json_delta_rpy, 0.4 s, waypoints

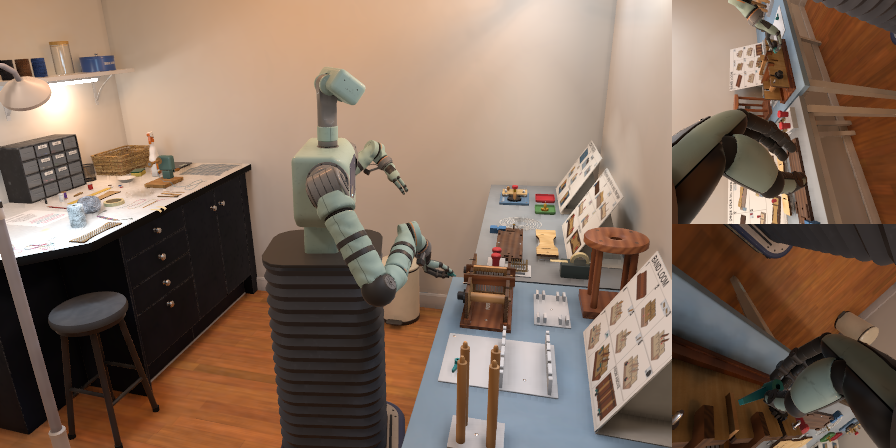R 373 -43 95, 90 5 -42, -37 60 -71, 8, tips 13 28 104, 19 49 105, 5 48 105. L 234 485 222, 50 18 -85, -37 93 -3, 23, tips 13 -22 105, 20 -57 106, 6 -57 105. Base. Camera 236 -1624 818, -13 94 -33, 99 11 -6

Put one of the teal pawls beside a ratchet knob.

{"right": {"position": {"x": 25.1, "y": 82.4, "z": -0.9}, "rotation": {"roll": 15.3, "pitch": -15.6, "yaw": -15.6}, "grip": 0.00, "thumb": {"thumb_x": 0.2, "thumb_y": 10.1, "thumb_z": -3.2}, "index": {"index_x": -0.6, "index_y": -3.4, "index_z": -0.9}, "middle": {"middle_x": 0.2, "middle_y": -5.4, "middle_z": -2.6}}, "left": {"position": {"x": 0.0, "y": 0.0, "z": -0.1}, "thumb": {"thumb_x": 0.0, "thumb_y": 0.3, "thumb_z": 0.0}, "index": {"index_x": 0.0, "index_y": 0.2, "index_z": 0.0}, "middle": {"middle_x": -0.1, "middle_y": -0.3, "middle_z": -0.1}}, "base": {"forward": 0.1, "left": 0.0, "turn_left": 0.0}}
